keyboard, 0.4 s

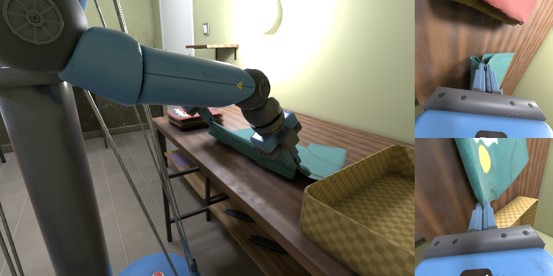R 193 250 504, 53 80 29, 70 -60 38, 6. L 5 251 850, 53 80 28, 70 -60 38, 5. Base. Camera 324, -1 35 94, 100 2 0

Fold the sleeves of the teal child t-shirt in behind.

R> a18 f22 s10 i1 l3 z2 L> a18 f22 s10 i2 l2 z2
